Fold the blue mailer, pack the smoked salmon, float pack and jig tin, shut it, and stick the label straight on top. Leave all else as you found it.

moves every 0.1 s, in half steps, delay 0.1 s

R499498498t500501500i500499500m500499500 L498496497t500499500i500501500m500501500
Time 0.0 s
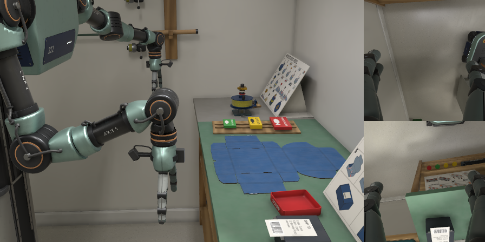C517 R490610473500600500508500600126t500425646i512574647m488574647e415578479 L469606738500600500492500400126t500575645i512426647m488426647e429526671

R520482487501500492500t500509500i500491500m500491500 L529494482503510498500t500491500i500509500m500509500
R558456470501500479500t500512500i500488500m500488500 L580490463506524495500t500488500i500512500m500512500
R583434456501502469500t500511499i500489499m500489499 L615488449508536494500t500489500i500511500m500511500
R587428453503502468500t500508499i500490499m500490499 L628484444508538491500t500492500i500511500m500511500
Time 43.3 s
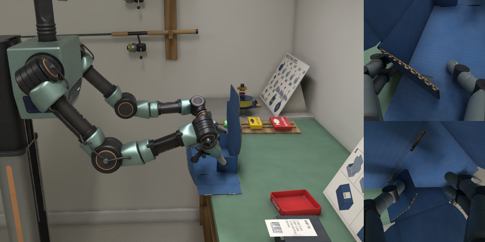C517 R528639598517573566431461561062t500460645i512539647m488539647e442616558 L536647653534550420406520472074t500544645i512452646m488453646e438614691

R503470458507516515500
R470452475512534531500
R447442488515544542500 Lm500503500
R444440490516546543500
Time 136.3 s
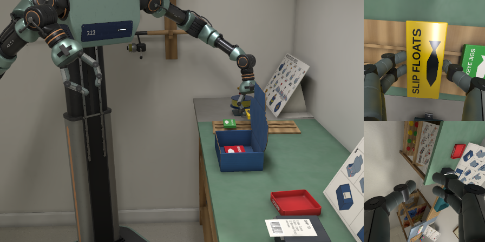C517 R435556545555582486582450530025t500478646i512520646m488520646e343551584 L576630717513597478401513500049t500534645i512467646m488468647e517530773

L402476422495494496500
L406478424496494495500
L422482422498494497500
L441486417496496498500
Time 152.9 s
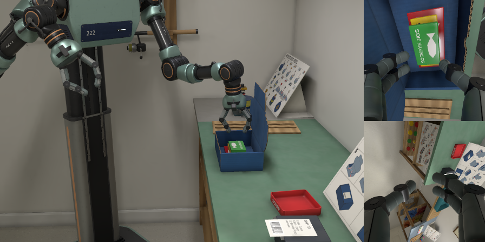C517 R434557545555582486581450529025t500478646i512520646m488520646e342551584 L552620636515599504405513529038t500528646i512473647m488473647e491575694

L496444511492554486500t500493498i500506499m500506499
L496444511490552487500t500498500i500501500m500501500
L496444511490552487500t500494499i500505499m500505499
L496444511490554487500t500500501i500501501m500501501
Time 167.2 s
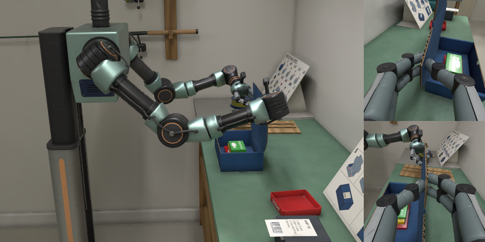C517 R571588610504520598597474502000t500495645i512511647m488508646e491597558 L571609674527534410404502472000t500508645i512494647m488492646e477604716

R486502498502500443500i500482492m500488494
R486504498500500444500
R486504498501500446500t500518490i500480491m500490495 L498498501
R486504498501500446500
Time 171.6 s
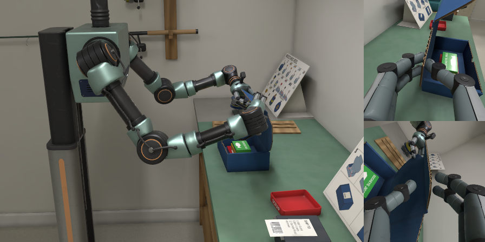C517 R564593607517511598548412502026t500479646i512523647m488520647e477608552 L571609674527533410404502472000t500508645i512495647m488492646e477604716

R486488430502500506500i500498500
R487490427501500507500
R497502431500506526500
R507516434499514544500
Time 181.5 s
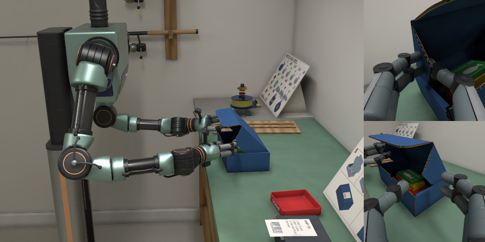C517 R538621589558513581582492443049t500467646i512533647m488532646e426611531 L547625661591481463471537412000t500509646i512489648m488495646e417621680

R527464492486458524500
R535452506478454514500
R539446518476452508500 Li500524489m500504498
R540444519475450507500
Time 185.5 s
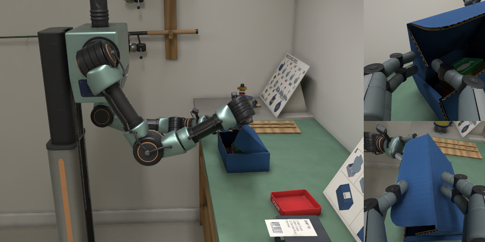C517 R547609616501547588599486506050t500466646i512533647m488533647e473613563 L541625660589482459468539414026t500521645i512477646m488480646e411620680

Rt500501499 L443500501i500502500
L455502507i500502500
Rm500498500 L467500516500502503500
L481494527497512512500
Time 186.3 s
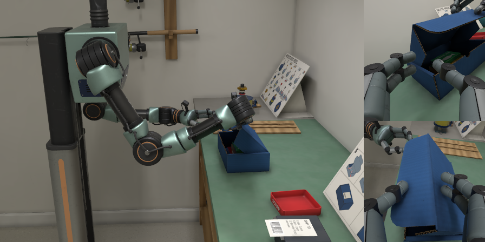C517 R547609617501547588599486506050t500466645i512533647m488533647e473613563 L531624669582500443445526421025t500522645i512479647m488480646e404617707

Rt500501500 L502484549489532541500
Rm500498499 L507484548487530548500
L515486542483522553500
L530492525478506557500
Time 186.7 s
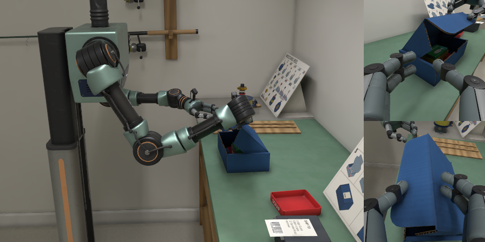C517 R547610617501547588599486506049t500466646i512533647m488533646e473613563 L532621679564519426425496434025t500522645i512479647m488480646e416608736

L541498507477490558500
Rm500498500 L544500499477482561500
L546502497476480564500
L547502499476480564500
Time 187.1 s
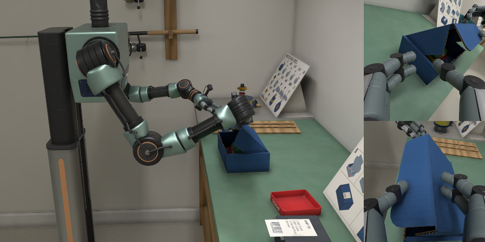C517 R547610617501547588599486506049t500466645i512533647m488533646e473613564 L542622680560533427442455432025t500522645i512479647m488480646e428611733

L548502500476480564500
L547502499476480564500
L547502499476480564500
L547500499477482561500
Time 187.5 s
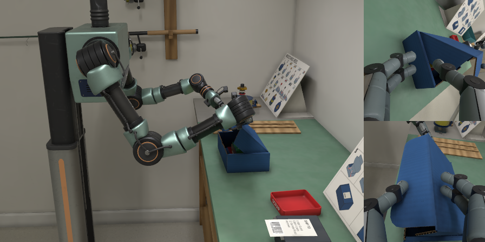C517 R547610617501547588599486506049t500466645i512533647m488533646e473613563 L552623680551547428481425437025t500522645i512479647m488480646e445614726

L550502499478484560500
Rm500498500 L559510492485492552500
L568518480493502541500
L570522469504514522500
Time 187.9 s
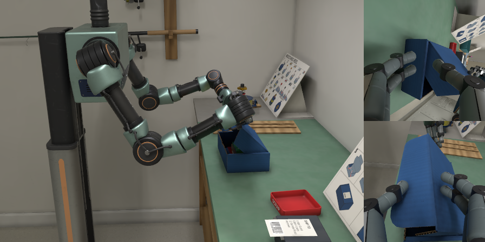C517 R547610617501547588599486506049t500466645i512533647m488533646e473613563 L564626678536555425514417446025t500522645i512479647m488480646e466611717

L572524462510524510500
L565526460512526503500
L558524458513522500500
L550522456513518500500
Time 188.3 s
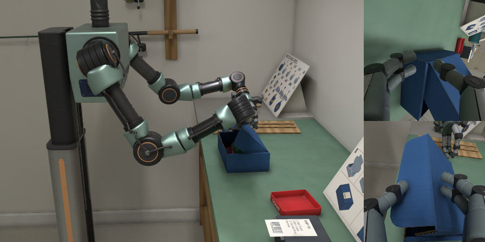C517 R547610617501547588599486506049t500466646i512533647m488532646e473613563 L578632670520562424508422438026t500522645i512479647m488480646e487599705

L541520445513514497500
Rt500501500 L528518418518506494500
R502504499501500492500m500498501 L516520397520498490500
R506514498502500476500 L508516390519496488500
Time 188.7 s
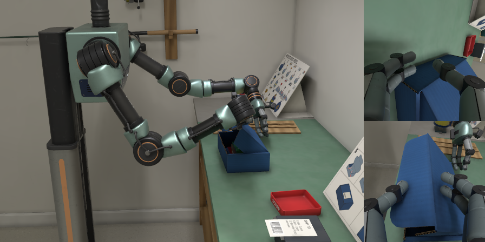C517 R547610617502547588598484506049t500466646i512533647m488532647e472613563 L585637654518569430501429430026t500522645i512479647m488480646e495592693

R512522499503500468500 L499512404515496491500
R516526501502500476500t500502500m500499500 L488504429
R518528501501500484500 L480502452
R518526501500500490500 L487500480
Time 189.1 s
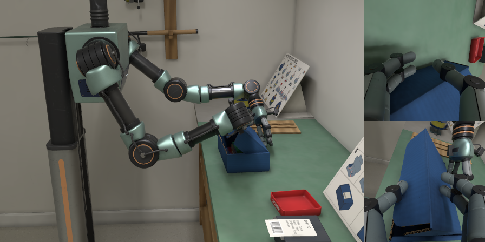C517 R550615616510544589594467506049t500466646i512533647m488531647e469614563 L584638638522573435500434425026t500522645i512479647m488480646e492595682

R512528503499500488500m500500499
R500530503501500479500
R486534501501500469500m500501500 L496498498500498500500m500501501
R479534499502500463500m500501500
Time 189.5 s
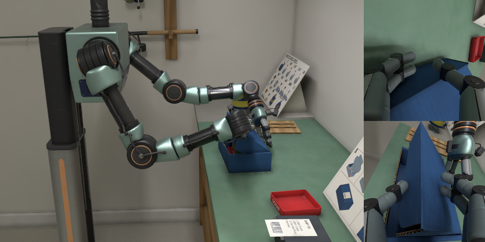C517 R551621617515542589589455506049t500466646i512533647m488532647e465617563 L584638637522573436499434425026t500522645i512479647m488479646e491596681

R476528498502500470500
R473522498501502494500
R473516498499502518500
R476512498498500537500
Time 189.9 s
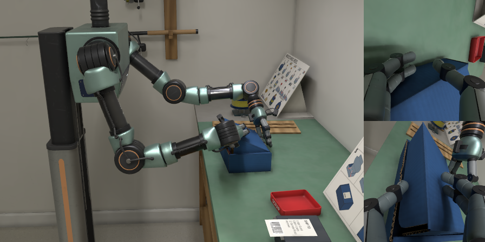C517 R546626616518541590586450505052t500466646i512533647m488539647e457619562 L584639637522573436500434425026t500522645i512479647m488479647e491596681

R479516499497498545500t500503499i500498500m500497499
R477524500497500548500t500505499i500496499m500494499
R477528500496500541500t500499500i500500499m500493500
R484522499497500522500i500501500m500490499
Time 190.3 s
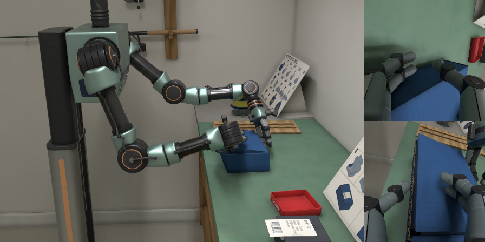C517 R541630616505546589598479506048t500470645i512531646m488539647e460618563 L584639637522573436500434425025t500522645i512479647m488480647e491596681

R493512501m500490500
Rt500498500m500491499
Rm500493499
Rm500494499
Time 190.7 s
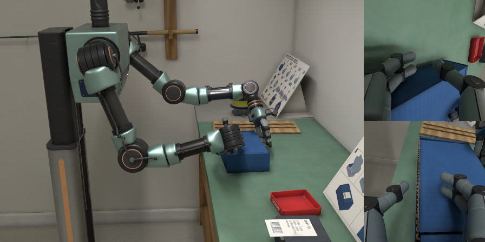C517 R541632616503546589598482506049t500466645i512532646m488533646e460618563 L584639637522573436500434425025t500522645i512479647m488480647e491596681

hold
R497500500 L498498501
hold
R499488496t500506500i500494500m500492500 L500494510t500506500i500494500m500493500
R499456486t500512500i500488500m500488500 L509482534502502499500t500515500i500485500m500484500
R503428475t500512500i500488500m500489500 L511468560502504496500t500522500i500478500m500477499
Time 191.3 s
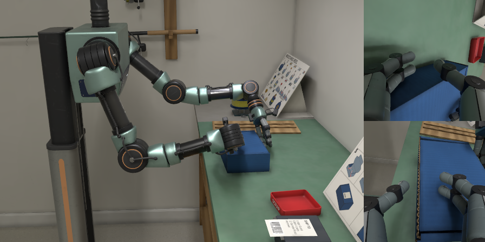C517 R541628614503546589598482506037t500472645i512527647m488526646e461618562 L585637640522574436499434424038t500528646i512473647m488473647e492595683

R511430461495502494500t500502500i500499500m500498500 L495456582504510492500t500525500i500474500m500474499
R523450444489508486500t500506498i500495499m500494499 L478452596507516487500t500526500i500473500m500473500
R540478424480514475500t500501500i500499500m500499500 L471448600508518484500t500527500i500477500m500473500
R552504407473518468500t500507498i500494499m500495499 L473448596508518484500t500524499i500477499m500482500
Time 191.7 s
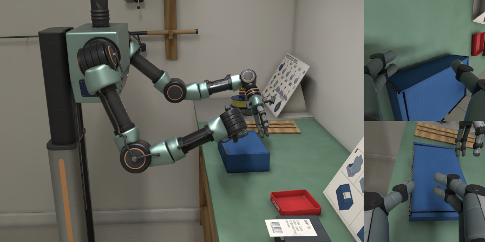C517 R546619603513553584596473503024t500479645i512521646m488519646e464614551 L582628659523574437487438422103t500561646i512441647m488440648e490598693

R559514399470520465500t500511496i500491497m500492497 L475450598509518485500t500514499m500487499
R562516397471522462500t500499500i500500501m500500501 L469452590512522483500m500492499
R561518399471522462500t500502500i500498500m500498500 L456462567523528477500
R558516402469522463500t500495503i500503502m500504502 L442472540534532472500
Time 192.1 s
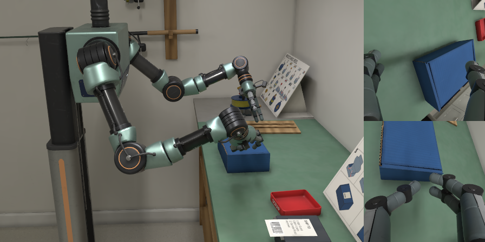C517 R560622581539562568586449498016t500483643i512517646m488516646e461610538 L576619677523578442466450420126t500575645i512426646m488426646e487600705

R560516398468522462500 L431478525541536468500
R559518399469522463500 L431480518546536467500
R560518401471522462500m500501500 L431482518546536467500
R561518399471522462500 L431484518544538466500
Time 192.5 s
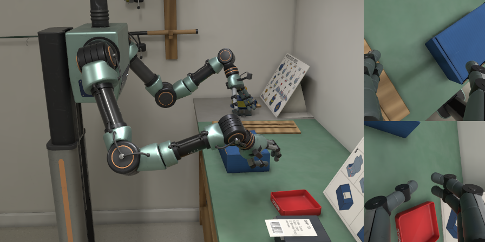C517 R574626559564561546569428500020t500481645i512518647m488518647e458608531 L562615682531587461438488423126t500575645i512426646m488426646e477608705

R561520399468522462500 L429484519544538466500
R551518415473520468500 L427484521546538465500
R527510454485512481500 L427484521547538466500
L427484521547538466500
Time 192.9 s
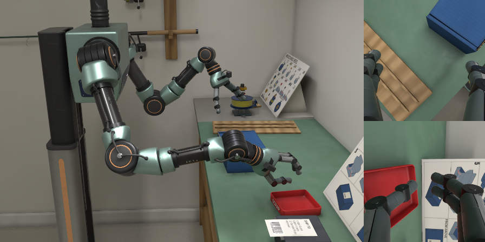C517 R584629542581552527553415506020t500481645i512518647m488518647e458607530 L547611687546587480421529446126t500575645i512426646m488426646e463616702

L430484521544536466500
L439486519538530471500
L466492511521516484500
L491498505508506497500
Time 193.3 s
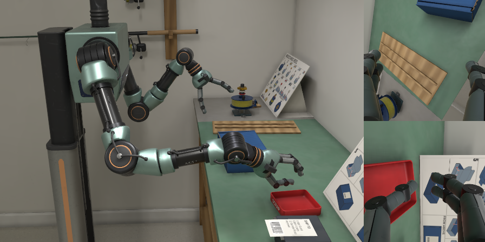C517 R584629542581552527552415506020t500481645i512518647m488518647e458607531 L536609690560580490421555472126t500575645i512426646m488426646e449621701

L501500502
hold
R498494501 L497496500
R496482501e503488500 L496484501e501488502
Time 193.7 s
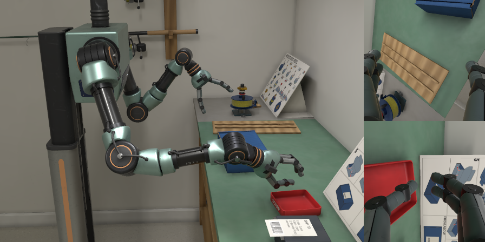C517 R585629542581552527552415506020t500481645i512518647m488518647e458607531 L537609690559580491421555474126t500575645i512426646m488426646e449621701

R497472500e501474502 L496474501e500474503
R497470500e502472503 L497472502e497470502
R498482501e502484503 L498484501e498482501
hold
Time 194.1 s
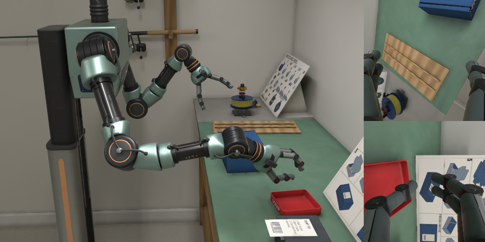C517 R584624542581552527552415506020t500481645i512518647m488518647e458602531 L536604690559580490421555473126t500575645i512426646m488426646e449616701

hold
hold
hold
hold
B497496499
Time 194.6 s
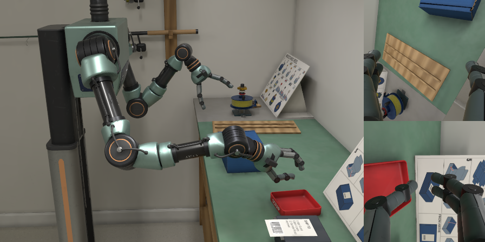C517 R584624542581552527552415506020t500481645i512518647m488518647e458602531 L537604690559580490421555473126t500575645i512426646m488426646e449616701

B492487495
B484475490
R492498493500500500500 B477464486
B470455483
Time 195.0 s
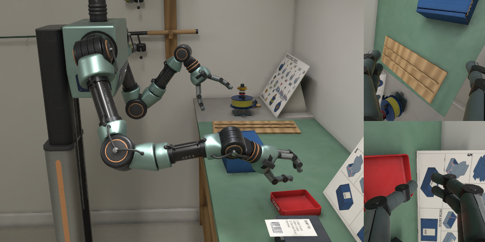C517 R579624533582552525553415505020t500481645i512518647m488518647e449602520 L534605683558580489420555475126t500575645i512426646m488426646e445616691

R493498491 B467450480
B465448479
B466449479
B469453481
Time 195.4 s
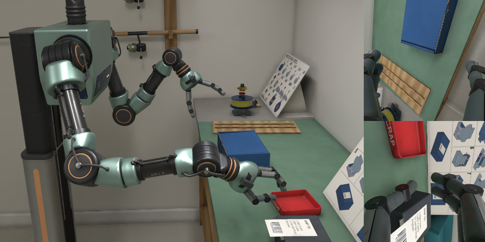C517 R558624500583552520553415502020t500481645i512518647m488518647e428602497 L522604652558580486419555480126t500575645i512426646m488426646e434616667

B473459484
B479468487
B486478491
B494491496
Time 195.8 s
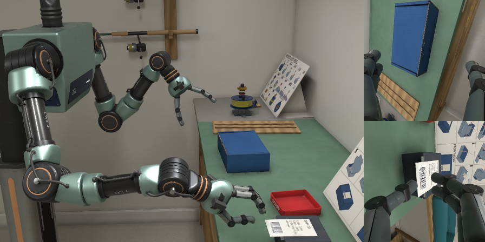C517 R541625478584552517553415499020t500481645i512518647m488518647e414603482 L512604631558580484418555483126t500575645i512426646m488426646e427616652

hold
hold
hold
hold
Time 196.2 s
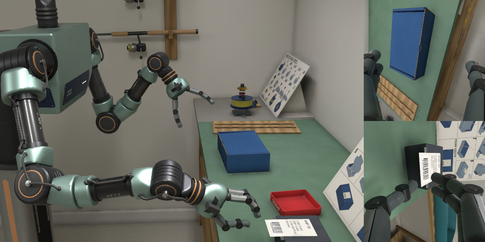C517 R541624478584552516553415500020t500481645i512518647m488518647e414602482 L512604631557580483418555483126t500575645i512426646m488426646e426616652

hold
hold
hold
hold
